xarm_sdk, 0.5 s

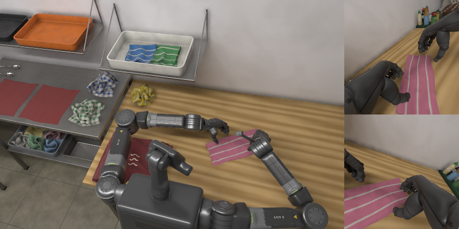R 511 -298 85, 15 24 -96, 96 -29 7, 54, tips 15 12 124, 21 81 126, 4 82 125, -13 82 122, -28 84 109. L 517 -149 85, -9 -31 -95, -88 47 -7, 54, tips 15 -12 124, 21 -81 125, 4 -82 125, -13 -82 121, -27 -84 110. Base. Camera -298 -257 1293, 58 25 -78, 27 -96 -10
right.set_servo_cartesian([511.2, -297.7, 85.0, 175.6, -15.7, 74.5])
right.set_gripper_position(480)
right.move_thumb(15.0, 12.2, 124.2)
right.move_index(21.0, 81.4, 125.5)
right.move_middle(3.6, 81.6, 125.3)
right.move_ring(-12.7, 81.9, 121.7)
right.move_little(-27.9, 84.2, 109.4)
left.set_servo_cartesian([516.6, -149.4, 84.9, -175.9, -18.1, -119.3])
left.set_gripper_position(479)
left.move_thumb(14.6, -12.4, 124.2)
left.move_index(21.0, -81.3, 125.4)
left.move_middle(4.0, -81.5, 125.3)
left.move_ring(-12.7, -81.9, 121.3)
left.move_little(-27.3, -84.2, 109.6)
base.move(0.0, 0.0, 0.0)

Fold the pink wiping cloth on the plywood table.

right.set_servo_cartesian([489.5, -261.7, 70.0, 176.5, -15.5, 53.8])
right.set_gripper_position(539)
right.move_thumb(14.9, 8.7, 124.3)
right.move_index(21.0, 84.2, 125.5)
right.move_middle(3.6, 84.3, 125.3)
right.move_ring(-12.7, 84.7, 121.7)
right.move_little(-27.5, 87.1, 109.4)
left.set_servo_cartesian([558.0, -180.1, 71.1, -176.1, -20.2, -137.0])
left.set_gripper_position(534)
left.move_thumb(14.6, -9.7, 124.2)
left.move_index(21.1, -84.1, 125.4)
left.move_middle(4.0, -84.3, 125.3)
left.move_ring(-12.7, -84.7, 121.3)
left.move_little(-27.6, -86.8, 109.6)
